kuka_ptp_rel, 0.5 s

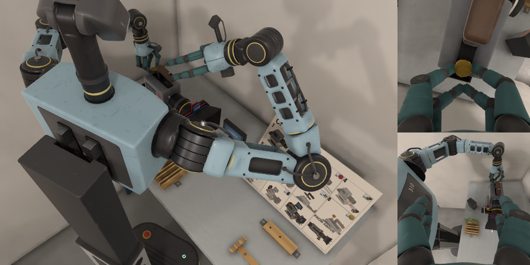R joints 48 60 -1 138 129 -81 95, 281 -106 587, 4 84 -54, 96 -18 -22, 112, tips 19 -66 131, 19 66 131, -19 66 131, -19 -66 131. L joints 79 48 -90 80 -87 76 -154, 537 251 233, -2 -17 -99, -100 7 0, 20, tips 20 17 130, 19 -19 131, -19 -5 127, -19 4 127. Torso joints 916. Base. Camera -282 -442 1113, 54 30 -78, 49 -87 0

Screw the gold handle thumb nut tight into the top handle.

R: PTP_REL {A1 0.20, A2 -0.02, A3 -0.18, A4 0.03, A5 -0.04, A6 0.05, A7 0.10}
L: PTP_REL {A1 0.01, A2 0.08, A3 0.02, A4 0.00, A5 0.04, A6 0.02, A7 -0.08}
L: GRIP(40.5)
L: SET_thumb({thumb_x 0.2, thumb_y 29.4, thumb_z 8.4})
L: SET_index({index_x 0.0, index_y -38.8, index_z 14.4})
L: SET_middle({middle_x 0.0, middle_y -36.1, middle_z 15.1})
L: SET_ring({ring_x 0.0, ring_y 36.7, ring_z 15.3})
